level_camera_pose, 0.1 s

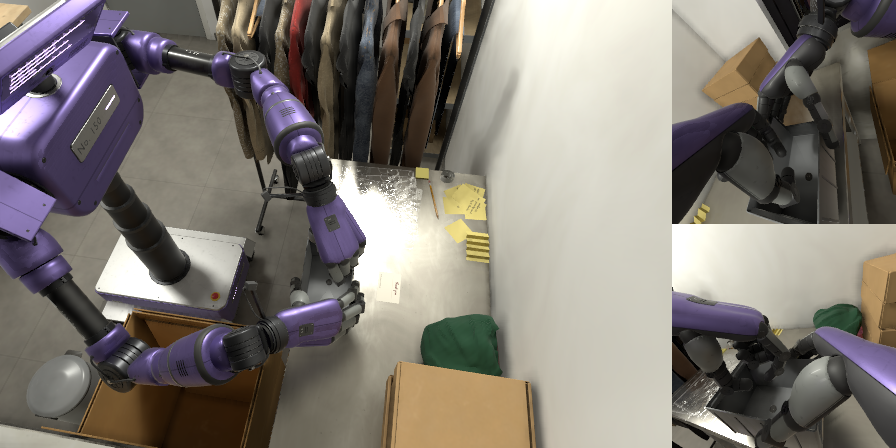R -42 1147 496, 10 64 76, 99 -1 -12, 151, tips 25 -8 219, 37 169 219, 7 170 220, -22 169 214, -49 179 180. L -29 1141 554, 1 100 0, -44 0 90, 11, tips 29 -55 196, 30 -109 198, 11 -76 129, -18 -71 116, -37 -68 104. Camera 1287, -1 85 53, 100 1 0
R489787374510564576599499488151t500500500i500500500m500500500r500500500l500500500 L493785389501600500456500590011t500500500i500500500m500500500r500500500l500500500

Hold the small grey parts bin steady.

R489786372511564576599499486136t500525504i499480502m500491500r500496501l500499501 L495777388502600498454502588013t500504499i499496499m500500501r500500499l500500499
